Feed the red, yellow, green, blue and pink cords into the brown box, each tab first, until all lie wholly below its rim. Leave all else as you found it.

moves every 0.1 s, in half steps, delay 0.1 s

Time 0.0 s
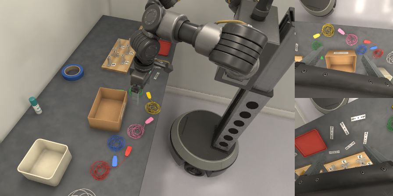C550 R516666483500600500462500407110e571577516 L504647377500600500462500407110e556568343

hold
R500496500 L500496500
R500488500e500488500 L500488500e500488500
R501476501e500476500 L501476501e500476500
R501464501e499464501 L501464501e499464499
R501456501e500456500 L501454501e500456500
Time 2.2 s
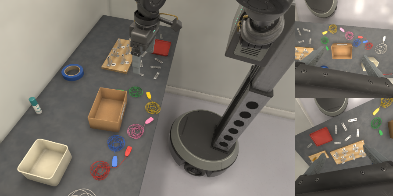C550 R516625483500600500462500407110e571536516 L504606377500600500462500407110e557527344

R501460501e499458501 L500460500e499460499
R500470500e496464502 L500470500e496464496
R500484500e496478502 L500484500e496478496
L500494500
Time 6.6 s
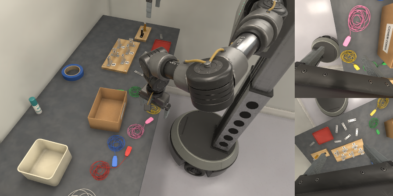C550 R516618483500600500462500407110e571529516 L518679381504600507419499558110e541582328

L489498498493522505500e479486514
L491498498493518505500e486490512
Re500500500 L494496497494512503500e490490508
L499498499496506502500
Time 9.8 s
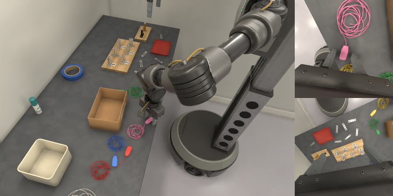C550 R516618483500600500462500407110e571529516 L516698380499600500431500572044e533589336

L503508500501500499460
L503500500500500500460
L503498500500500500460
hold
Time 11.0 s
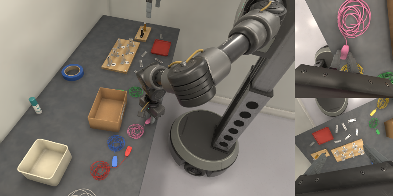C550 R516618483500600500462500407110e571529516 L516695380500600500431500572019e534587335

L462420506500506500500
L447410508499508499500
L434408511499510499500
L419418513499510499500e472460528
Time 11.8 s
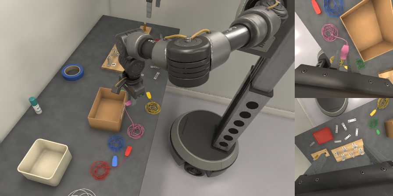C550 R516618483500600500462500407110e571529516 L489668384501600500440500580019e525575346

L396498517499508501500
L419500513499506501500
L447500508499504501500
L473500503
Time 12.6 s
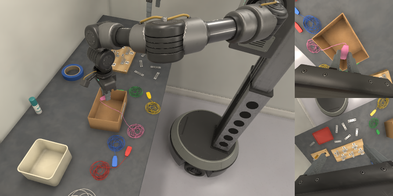C550 R516618483500600500462500407110e571529516 L468667388500600500445500583019e517575359

hold
hold
hold
L500498500
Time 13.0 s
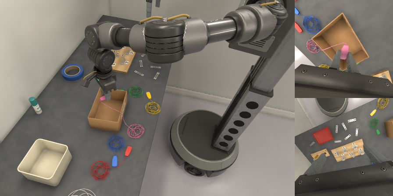C550 R516618483500600500462500407110e571529516 L468667388500600500445500583019e517575359

L500500500
L500512500
L501528501
L503554500
L504578498
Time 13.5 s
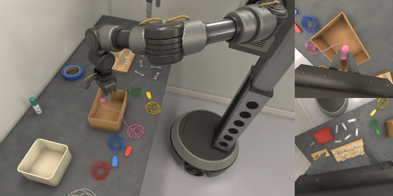C550 R516618483500600500462500407110e571529516 L468673388500600500445500583019e516579360

L504592498
L504594498e493546520
L503576500e494538519
L503552500500500500519
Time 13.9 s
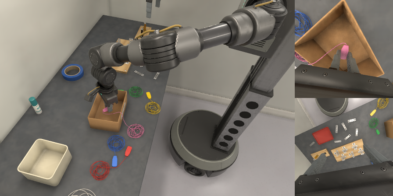C550 R516618483500600500462500407110e571529516 L468691388500600500445500583019e515588364

L503530500
L501512499
L500502500
L500500500
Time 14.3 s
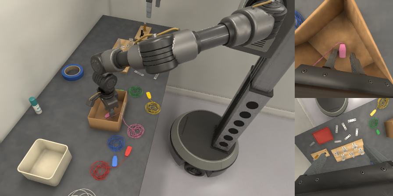C550 R516618483500600500462500407110e571529516 L469695387500600500445500583038e515591365

hold
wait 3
L500484500
L500466500
L500438500
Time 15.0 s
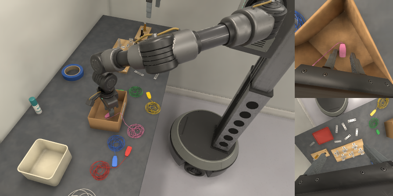C550 R516618483500600500462500407110e571529516 L468692387500600500445500583038e515589364

L503416500500500500540
L511402494500500500540
L523404486500502500540
L549428466500510500540
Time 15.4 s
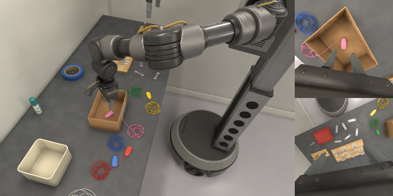C550 R516618483500600500462500407110e571529516 L470674386500600500445500584055e518579357

L572456449500518500540
L587484439500522497500
L587502439501522499500e564496423
L586524440501522499500
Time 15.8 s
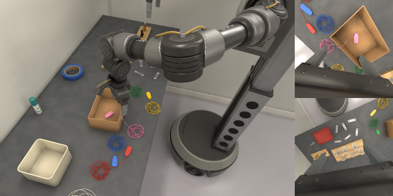C550 R516618483500600500462500407110e571529516 L486669375500600500457500590095e529576340

L579542448500524500500
L563564460499524499500
L542574471499522499500
L522566485500516500500
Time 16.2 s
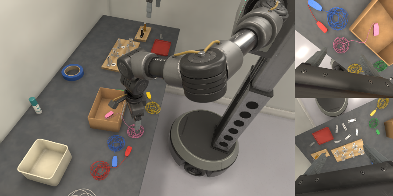C550 R516618483500600500462500407110e571529516 L499680366500600500472500596095e538580331

L510548492500510500500
L504524498
hold
hold
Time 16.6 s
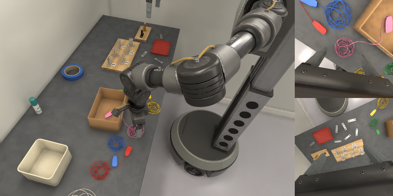C550 R516618483500600500462500407110e571529516 L500686365500600500477500597095e537582332

hold
hold
L500512503500500500495
L500526503
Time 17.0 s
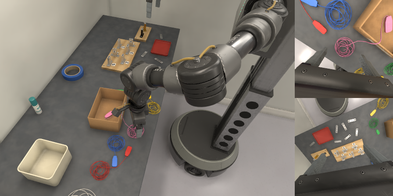C550 R516618483500600500462500407110e571529516 L500686365500600500477500597095e538582331

L500538503
L501542501
L501540501
L501532501
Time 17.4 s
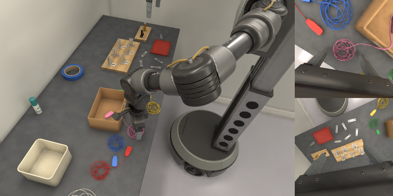C550 R516618483500600500462500407110e571529516 L500695365500600500477500597090e535586334

L501518501
L501506501500500500460
L500500500500500500460
L500502500500500500460
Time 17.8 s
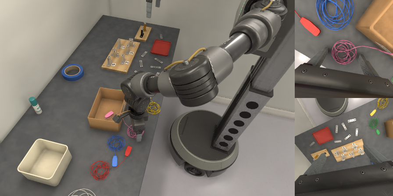C550 R516618483500600500462500407110e571529516 L500697366500600500477500597087e534587335

L500502500500500500460
L501502499500500500490
L500502500500500500490
L501502499500500500490
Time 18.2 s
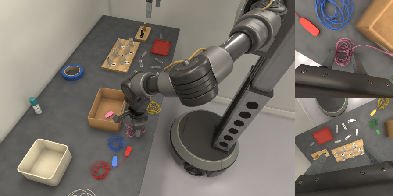C550 R516618483500600500462500407110e570529516 L500698366500600500477500597040e534587335

L500502500500500500490
L499502501500500500460
L499502501500500500490
L500502500500500500490
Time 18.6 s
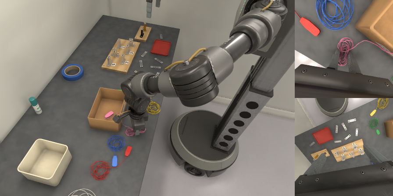C550 R516618483500600500462500407110e570529516 L500697366500600500477500597014e534587335

L500502500500500500493
L500502500500500500493
L499502501500500500490
L499502501500500500495
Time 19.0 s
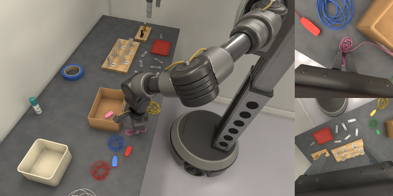C550 R516618483500600500462500407110e570529516 L500698366500600500477500597008e534587335

hold
L500502500500500500492
hold
hold
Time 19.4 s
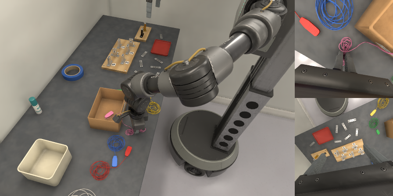C550 R516618483500600500462500407110e571529516 L500698366500600500477500597007e534587335

hold
hold
hold
hold
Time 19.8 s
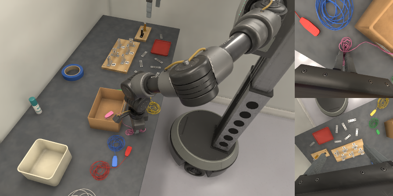C550 R516618483500600500462500407110e571529516 L500698366500600500477500597007e534587335

L500482500500496500500
L500460500500490503500
L500428500500482506500
L501404501499478507500
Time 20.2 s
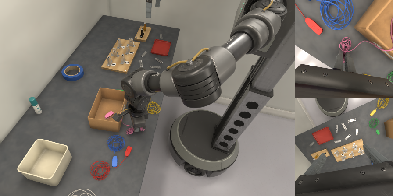C550 R516618483500600500462500407110e571529516 L500690366498600500471499596007e537584332

L497386503500474508500
L489384509500472508500
L471388520500468508500
L452396532500468508500
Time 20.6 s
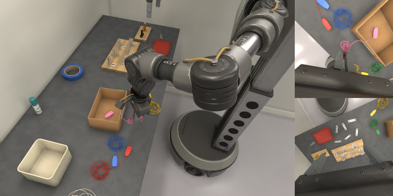C550 R516618483500600500462500407110e571529516 L498668367491600500453496588007e543578327

L436406544502470507500
L428412551503470508500e452452548
L425416553503470508500e450436552
L425416551502472510500e455428556
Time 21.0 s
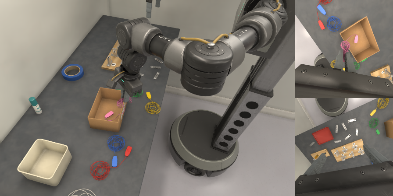C550 R516618483500600500462500407110e571529516 L484649377486599500436491576007e535569335

L429420549502474510500e457428563
L433428545502474507500e465436560
L447442535502480507500e474450549
L463458526500486506500
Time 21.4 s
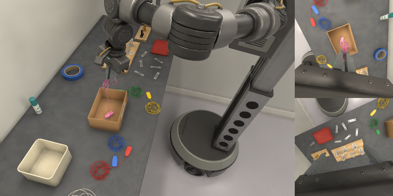C550 R516618483500600500462500407110e571529516 L471635386481598498424486564007e528557347

L482480514500492503500
L493492505
hold
hold
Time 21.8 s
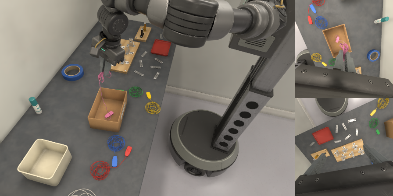C550 R516618483500600500462500407110e571529516 L469632388480598498422485561007e526555349

hold
hold
hold
hold
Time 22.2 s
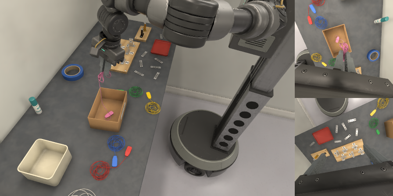C550 R516618483500600500462500407110e571529516 L468632388479598498422485561007e526555349

hold
hold
hold
hold
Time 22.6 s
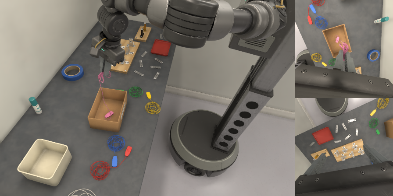C550 R516618483500600500462500407110e571529516 L468632388479598498422485561007e526555349

hold
hold
hold
hold
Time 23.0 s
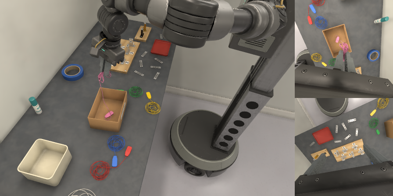C550 R516618483500600500462500407110e571529516 L469632388479598498422485561007e526555349

hold
L500514500501500499500
L500530500
L501554499500500494500
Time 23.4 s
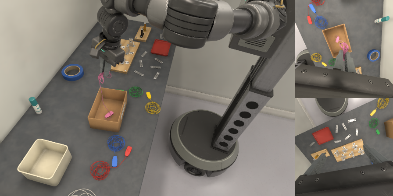C550 R516618483500600500462500407110e571529516 L469634388480598498422485561007e526555349

L500572500501500493500
L500592500501500490500
L500602500501500490500
L501608501502500489500e476548524
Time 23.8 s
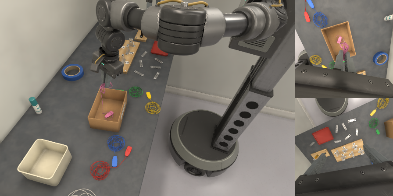C550 R516618483500600500462500407110e571529516 L468653387487599498421491561007e522564352

L501608501502500489500e476550527
L500608500501500490500e475554534
L500606500501500490500e477568528
L500598500502500491500
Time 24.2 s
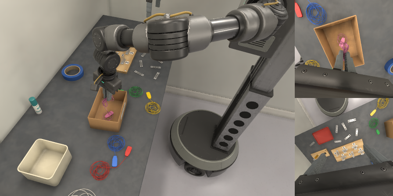C550 R516618483500600500462500407110e571529516 L468675388495600499421497561007e517576359

L501584499502500491500
L501564501
L501542501500500497537
L501522501
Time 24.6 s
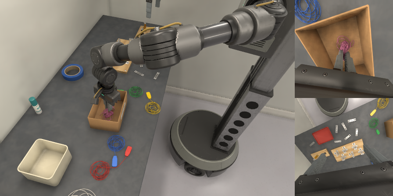C550 R516618483500600500462500407110e571529516 L468689387500600500421500561007e515585364

hold
L500502500500500500500
hold
hold
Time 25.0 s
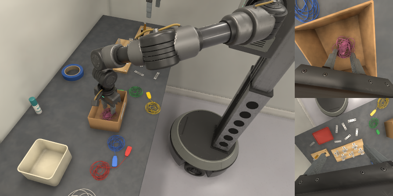C550 R516618483500600500462500407110e571529516 L469690388500600500421500561044e514586364

L500498500
hold
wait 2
L500484500
L500464500
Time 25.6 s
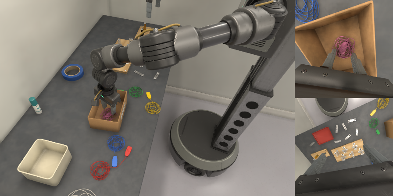C550 R516618483500600500462500407110e571529516 L469690387500600500421500561044e515585364

L501436499
L504416493500498500500
L507414474500492500500
L511426448500484500500
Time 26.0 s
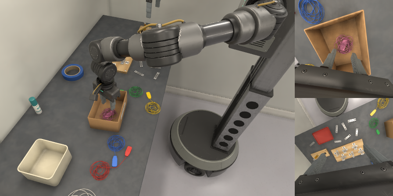C550 R516618483500600500462500407110e571529516 L469676386499600500420499560044e517577358

L517456418501476499500
L519480398501470499500e538488443
L522498388499468499500
L520504391499468499500
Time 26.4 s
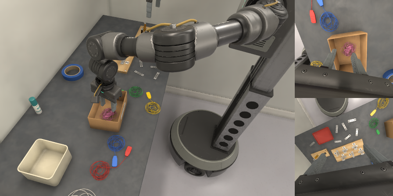C550 R516618483500600500462500407110e571529516 L471668372500600500412500548044e523574349

L523514394499468499500
L521522395500466500500
L522536398500466500500
L519548404500466500500
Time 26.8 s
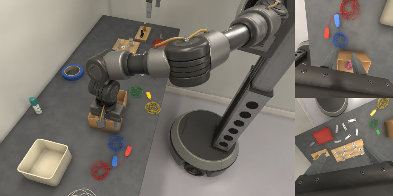C550 R516618483500600500462500407110e570529516 L476672348500600500403500523044e531578338

L517558413499468501500
L515560427499472501500
L513550444499478501500
L507534463500484500500
